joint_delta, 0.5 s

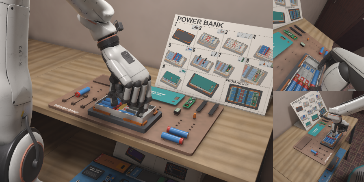R joints -5 7 114 -55 83 95, 516 -62 64, 2 12 -99, -17 -98 -12, 46, tips 22 20 177, 21 112 178, 9 62 105, -14 57 94, -31 55 84. Torso joints 386. Camera -298 -366 527, 86 29 -43, 34 -94 4

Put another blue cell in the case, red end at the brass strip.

R519483490487520465504t500497500i500503500m500500500r500500500l500500500
